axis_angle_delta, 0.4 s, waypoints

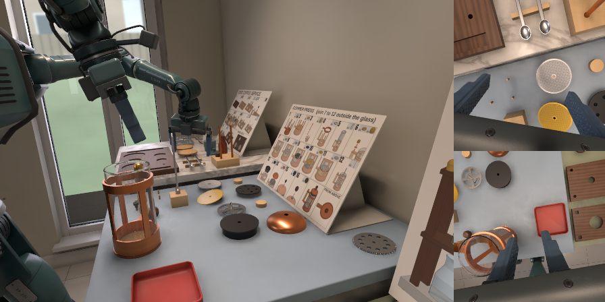R 354 -155 285, 30 1 -95, 6 -100 1, 34. L 510 266 142, 1 29 -96, 88 -45 -13, 108. Base. Camera 367 -678 367, 26 93 -24, 96 -29 -6

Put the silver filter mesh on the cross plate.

right position: 0.6 -9.9 1.8; rotation: 0.12 -0.94 -0.33 6.7
left position: 4.4 -0.6 -6.1; rotation: 0.33 -0.17 0.93 32.9
base: 0.0 0.0 0.0
